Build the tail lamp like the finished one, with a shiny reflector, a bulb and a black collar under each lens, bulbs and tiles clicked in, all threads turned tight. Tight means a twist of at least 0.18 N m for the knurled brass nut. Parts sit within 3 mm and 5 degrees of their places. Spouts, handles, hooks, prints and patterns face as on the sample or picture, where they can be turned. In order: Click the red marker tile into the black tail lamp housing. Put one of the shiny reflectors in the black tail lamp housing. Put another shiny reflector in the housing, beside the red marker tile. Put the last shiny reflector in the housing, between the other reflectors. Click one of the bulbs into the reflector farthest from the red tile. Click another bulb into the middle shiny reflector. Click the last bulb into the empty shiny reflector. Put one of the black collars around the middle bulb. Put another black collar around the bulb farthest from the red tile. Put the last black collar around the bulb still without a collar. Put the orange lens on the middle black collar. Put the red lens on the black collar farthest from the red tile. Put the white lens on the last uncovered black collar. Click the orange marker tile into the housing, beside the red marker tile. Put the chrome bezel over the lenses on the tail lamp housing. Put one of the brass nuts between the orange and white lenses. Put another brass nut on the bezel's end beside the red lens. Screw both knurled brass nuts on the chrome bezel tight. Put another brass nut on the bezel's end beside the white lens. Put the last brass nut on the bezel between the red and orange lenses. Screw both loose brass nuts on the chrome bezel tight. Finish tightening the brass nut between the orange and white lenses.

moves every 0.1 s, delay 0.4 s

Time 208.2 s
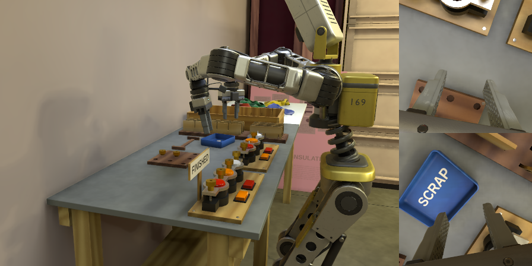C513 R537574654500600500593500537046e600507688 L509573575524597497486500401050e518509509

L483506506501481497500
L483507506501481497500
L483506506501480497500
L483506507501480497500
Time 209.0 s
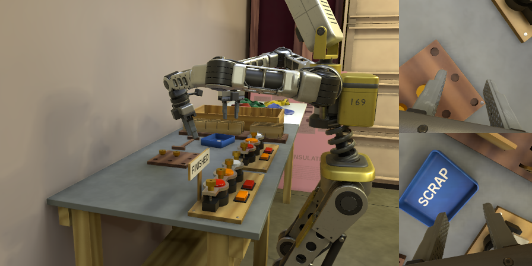C513 R537574654500600500593500537046e600507688 L494578580531594514543499410050e517517513

L481506506503480497500
L481506507503481498500
L481506507503481498500
L481506507503480498500
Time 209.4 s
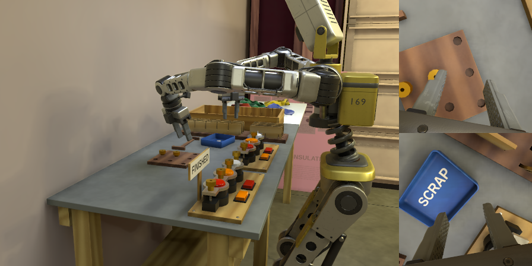C513 R537574654500600500593500537046e600507688 L485581583528592527570500429050e517519514

L481507506503480499500
L481507506503481499500
L480506506504481499500
L481506506504480499500
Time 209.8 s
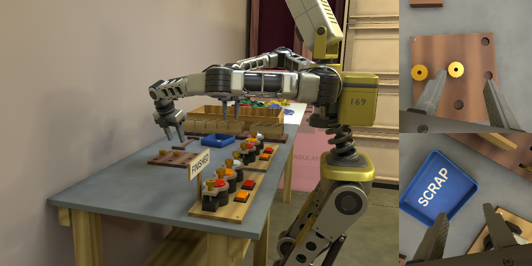C513 R537574654500600500593500537046e600507688 L477584586522590539588500452050e516522515

L482505505503481500500
L484505504503484500500
L490503503502491500500
hold
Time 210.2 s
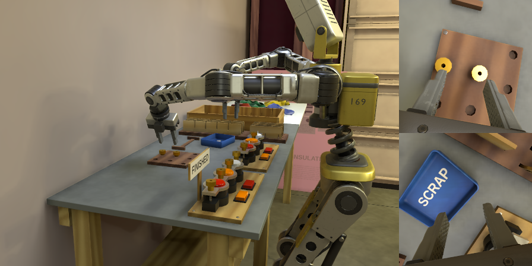C513 R537574654500600500593500537046e600507688 L469587589510587548598500479050e516525515

hold
L500500500500500500500
hold
hold
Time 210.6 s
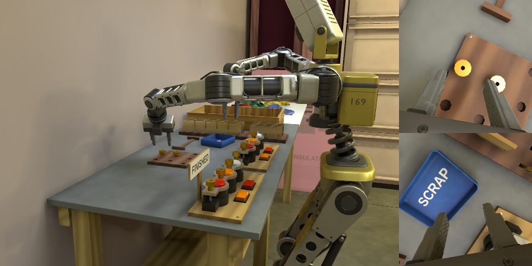C513 R537574654500600500593500537046e600507688 L465588590505586551600500490050e516526516

L498502502500498500500
L497503504500496500500
hold
L499500501
hold
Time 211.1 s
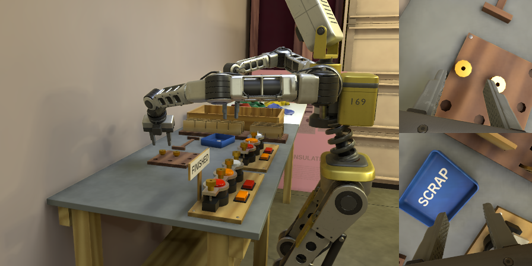C513 R537574654500600500593500537046e600507688 L465588590504586551600500492050e516526516

hold
hold
hold
L500501499
hold
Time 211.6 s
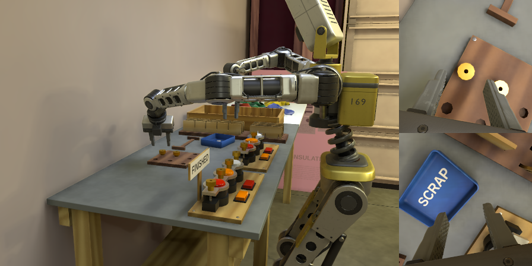C513 R537574654500600500593500537046e600507688 L464588591503586551600500494050e516527517

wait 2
R501500500 L500504503
L501509506
R500500500 L501513509
L501515510
L501515510
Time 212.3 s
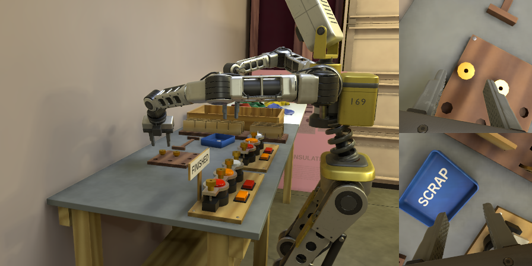C513 R537574654500600500593500537046e600507688 L464590591503586551600500494050e516527517

L500513508501500500500
L500508504
L500503502
hold
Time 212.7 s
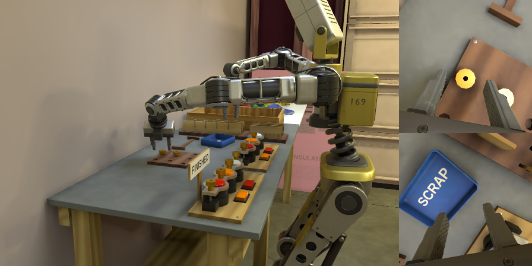C513 R537574654500600500593500537046e600507688 L465596595503586551600500494050e517531522

hold
L500500500500500500472
hold
hold
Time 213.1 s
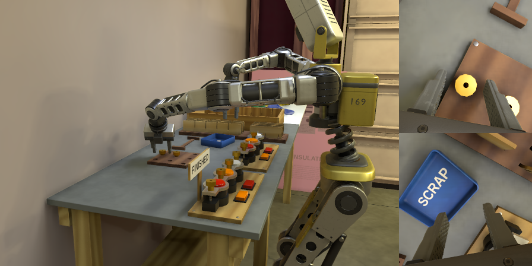C513 R537574654500600500593500537046e600507688 L465597596503585552600500494050e517533523

hold
hold
hold
L500494500
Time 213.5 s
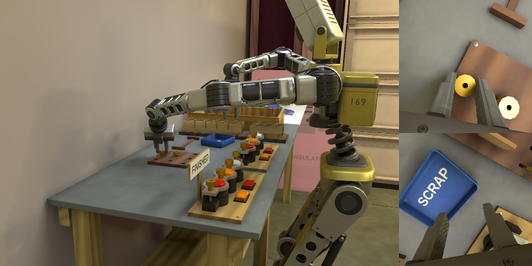C513 R537574654500600500593500537046e600507688 L465597596503585552600500494025e517533523

L502487501
L514481506500499500500
L528479511500498500500
L540481515500497500500e499469481
L547485518500496500500
L551489520500496499500
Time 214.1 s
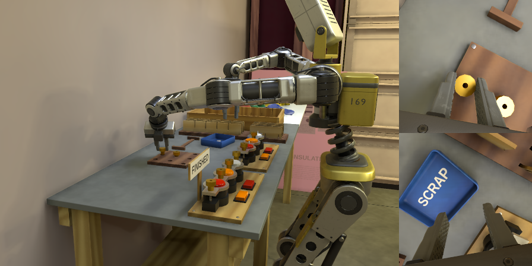C513 R537574654500600500593500537046e600507688 L467593597503585552600500494025e517529521

L551489521500497499500
L551490520500497499500
L551490520500496500500
L550490520500496500500
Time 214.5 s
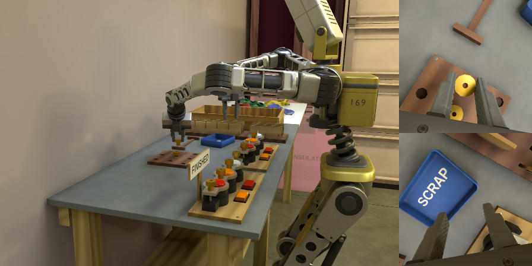C513 R537574654500600500593500537046e600507688 L486586605500585552600500500025e517516515

L550489521500496500500
L550489520500496499500
L551490520500496499500e526461537
L550490520500496499500e534460541
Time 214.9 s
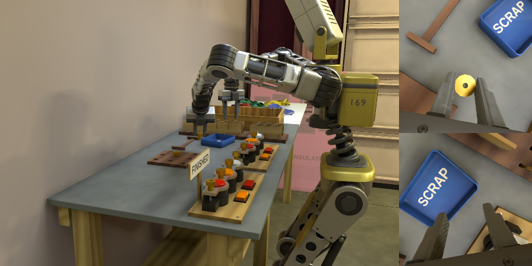C513 R537574654500600500593500537046e600507688 L507582613497585552600501505025e520503521

L550490520500496500500e540463541
L550490519500496500500e540472536
L550490519500496499500e532483529
L550491520500496499500e522494523
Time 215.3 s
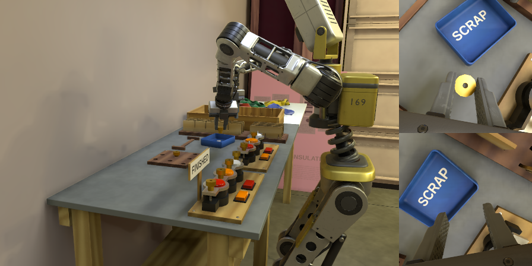C513 R537574654500600500593500537046e600507688 L529577622495585552599500510025e531486536

L549493520500495499500e512503520
L543498517500496500500e504511518
L534503514e498516516
L520508508e495517511
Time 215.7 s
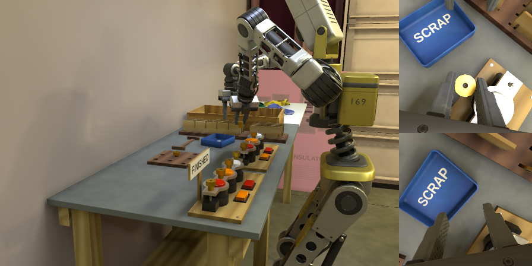C513 R537574654500600500593500537046e600507688 L553573631491586551599500517025e545478549

L507510503e494513506
L500507500e496508503
L499503500
L500501500500499500500
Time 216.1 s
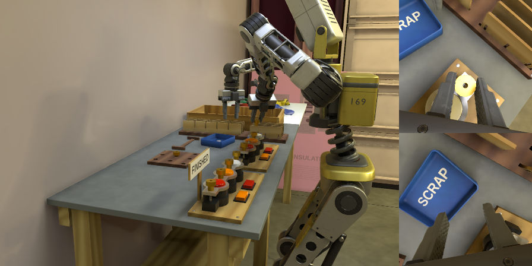C513 R537574654500600500593500537046e600507688 L565575636490586550598500519025e546483556

hold
hold
hold
L500502498e496503499
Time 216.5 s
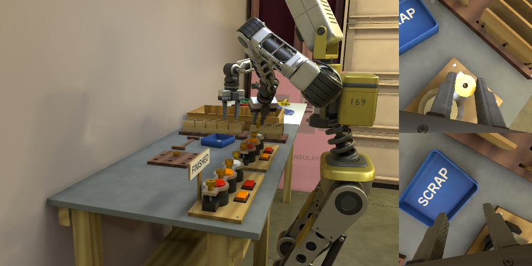C513 R537574654500600500593500537046e600507688 L565576636490586551598500520025e545485557

L500503497e493506498
L500504498e492508499
L500504500e493509500
L500504500e493510500
L500504500e493510499
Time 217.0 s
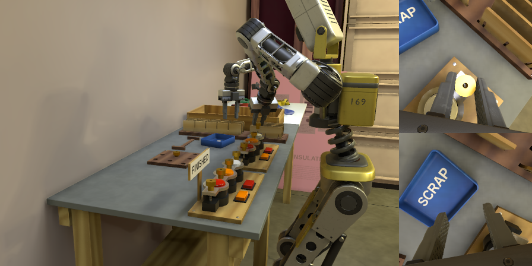C513 R537574654500600500593500537046e600507688 L565577635489586551598500520025e544486557

L500504500e493510500
L500505500e493510500
L500505500e493510500
L500505500e494510500
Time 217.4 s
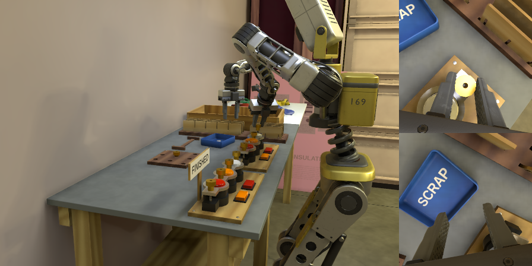C513 R537574654500600500593500537046e600507688 L565579635489586551598500520025e541490557

L500504500e494510499
L500504500e494510499
hold
hold
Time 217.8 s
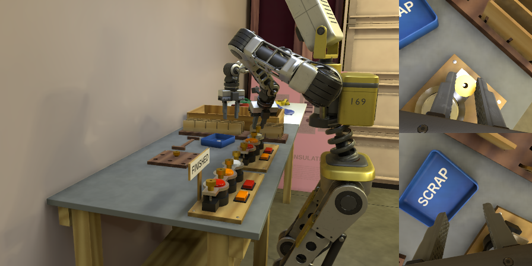C513 R537574654500600500593500537046e600507688 L565581635489586551598500520025e538495557

hold
L500500500500500500500
hold
hold
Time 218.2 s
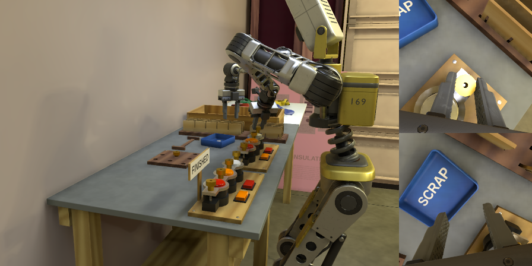C513 R537574654500600500593500537046e600507688 L565581635490585551598500520025e536497556

hold
L500500500500500500522
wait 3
L500499500
L500494500
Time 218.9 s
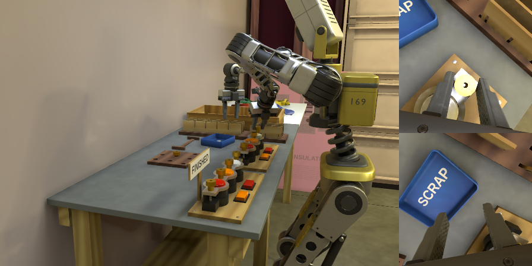C513 R537574654500600500593500537046e600507688 L565581635490585551598500520047e536497556

L499486499
L496475498
L490469495499498500500
L479473490497495499500
L470482485495491498500
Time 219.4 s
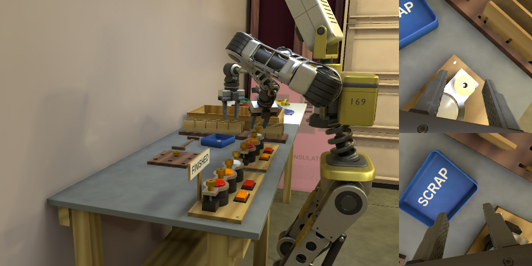C513 R537574654500600500593500537046e600507688 L565578635489585551598500520047e536495555

L464493482493487498500
L461502479492485498500
L457509477492484497500e491502485
L454513476492483496500e490505484
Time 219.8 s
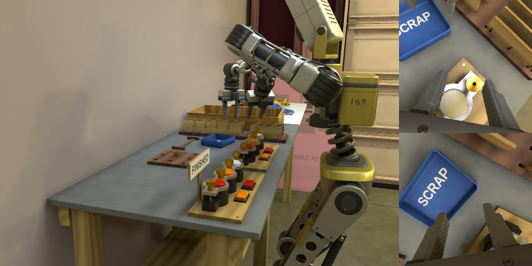C513 R537574654500600500593500537046e600507688 L557568631487587547596499527047e534490547

L453514475493483496500e489509485
L453514475493484496500e488511485
L453514475493484495500e489512486
L454515475493484494500
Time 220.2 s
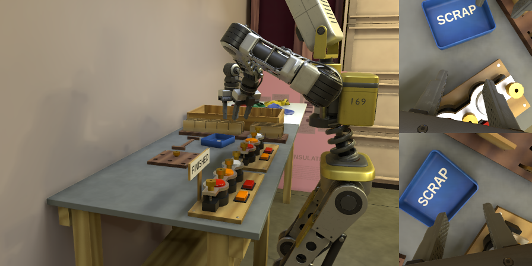C513 R537574654500600500593500537046e600507688 L536571620482593531586500552047e530491540

L454514475494484494500
L454513475494484495500
L455513476495484494500
L455514476495484493500
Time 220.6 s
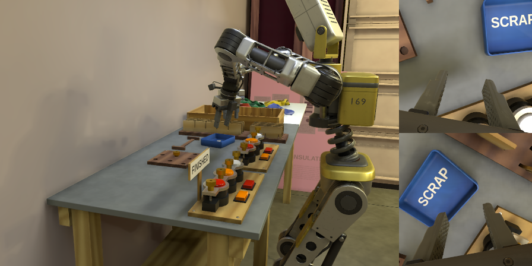C513 R537574654500600500593500537046e600507688 L519576611483597519573499568047e525496534

L455514476495484493500
L456513477496484494500
L460512479497485494500
L467510483497488495500
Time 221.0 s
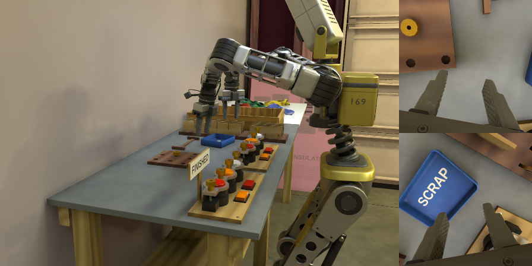C513 R537574654500600500593500537046e600507688 L499582600490599508555499584047e521504530

L477507488498492497500
L487503494499496498500
L494501497
hold
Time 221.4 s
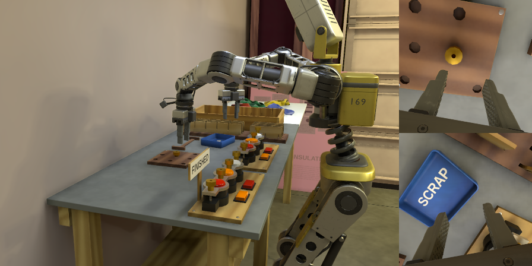C513 R537574654500600500593500537046e600507688 L481588591499600501534500594047e519513531

L500500500
hold
L500501501
L500506501
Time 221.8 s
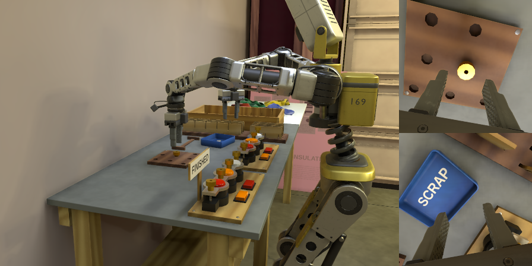C513 R537574654500600500593500537046e600507688 L479588590500600500532500595047e519516532

L500512501
L500516500
L501518500
L501517501
L500513501
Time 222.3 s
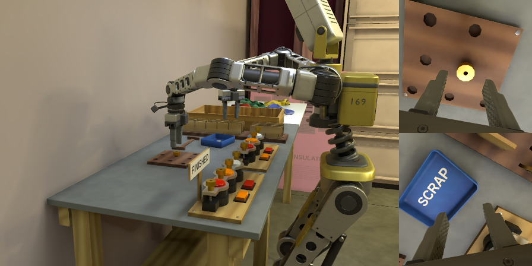C513 R537574654500600500593500537046e600507688 L479591590500600500532500595047e519517533

L500508500
L500503500
hold
L500500500500499500475
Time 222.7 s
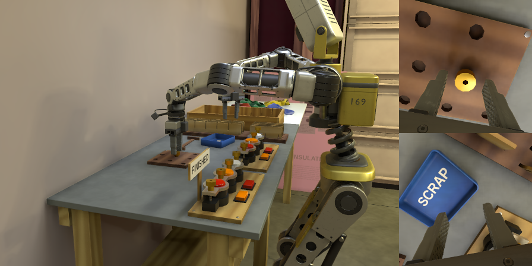C513 R537574654500600500593500537046e600507688 L479598590500600500532500595047e519521534

hold
L500500500500500500500
hold
hold
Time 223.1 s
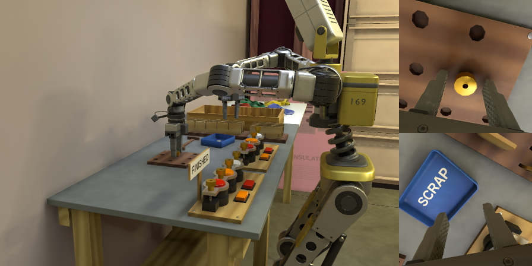C513 R537574654500600500593500537046e600507688 L479598590500600500532500595029e519521534

hold
L500494500
L502488500
L511481500500499500500
L523479500500497500500
L532480499500492500500
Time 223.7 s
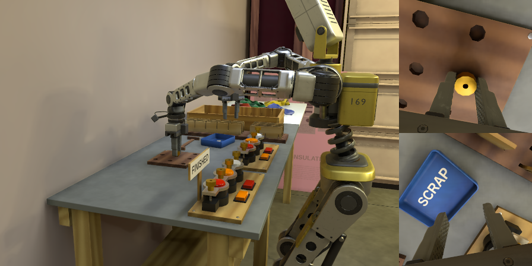C513 R537574654500600500593500537046e600507688 L479598590500600500532500595026e519521534

L537484499500486500500e502472488
L542485499500483499500
L547485500500482499500
L550485500500483499500
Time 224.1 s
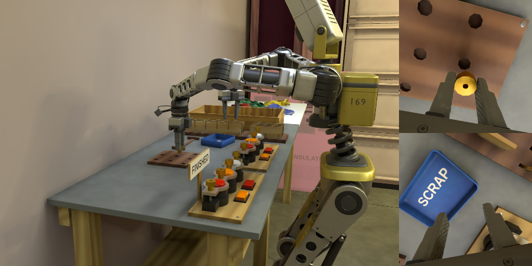C513 R537574654500600500593500537046e600507688 L488590590500600500526500596026e519512529

L550486499500484500500
L550486499500484500500
L550486499500484499500
L550486500500483499500e514474506
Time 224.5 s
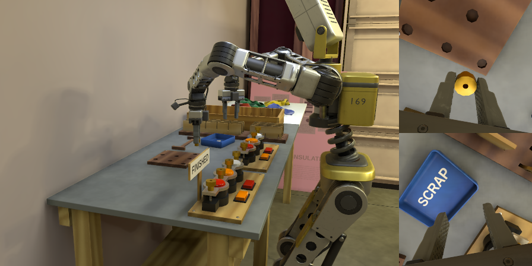C513 R537574654500600500593500537046e600507688 L504584590500600500505500600026e521500525

L549487500499483499500
L545489500499483499500
L540492500500483499500
L534497499500488500500
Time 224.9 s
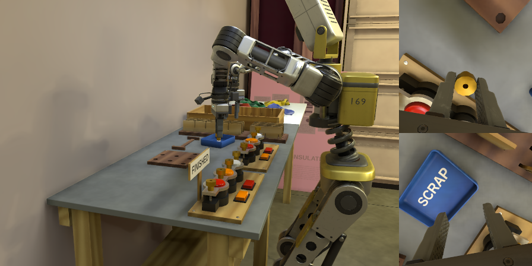C513 R537574654500600500593500537046e600507688 L526578589500600501481499598026e526490525

L529502499500494500500
L517508500
L505510500
L500507500
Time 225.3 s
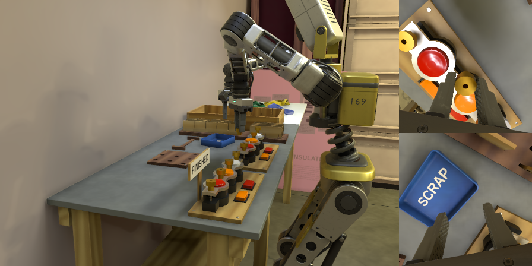C513 R537574654500600500593500537046e600506688 L544574589500600500458500591026e532481529

hold
L500500501
hold
hold
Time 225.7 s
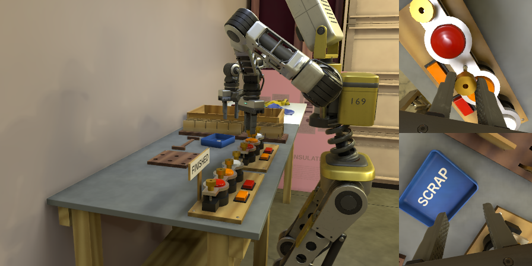C513 R537574654500600500593500537046e600506688 L550577589500600500455500589026e533481532

hold
L499501499
L499503498
L499504498
L499504499
L500504500
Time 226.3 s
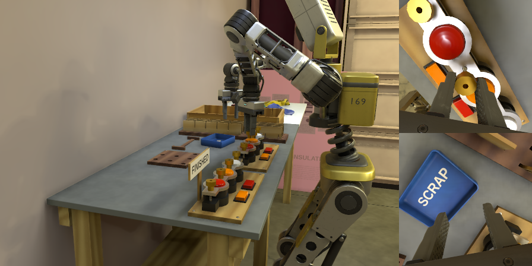C513 R537574654500600500593500537046e600506688 L550578589500600500455500589026e533482532

L500505500
L500505500
L500504500
L500504500
